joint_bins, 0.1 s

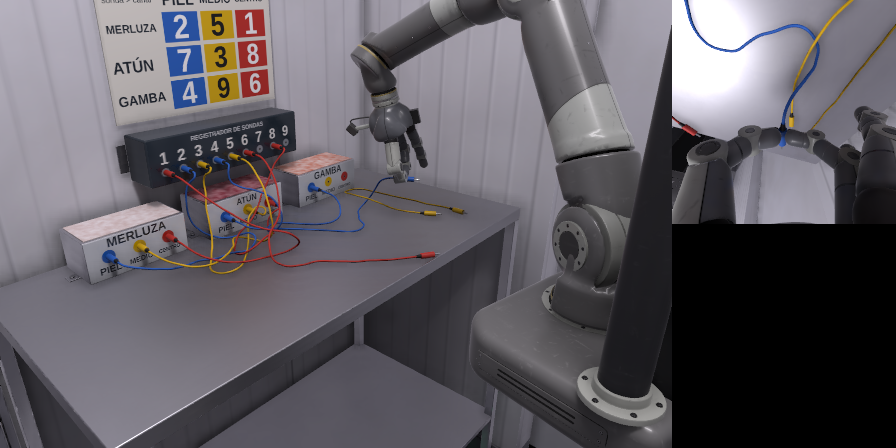R joints 22 28 22 89 -50 89 33, 600 -113 102, -13 -22 -97, 62 -78 9, 4, tips 0 -16 159, 30 100 174, 0 11 160, -30 96 176. Torso joints 681. Base. Camera -266 682 475, 76 -52 -39, -58 -82 -2

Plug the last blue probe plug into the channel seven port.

133 123 134 134 132 117 108 0 128 129 127 128 128 128 128 127 127 128 130 127 128 128 128 128
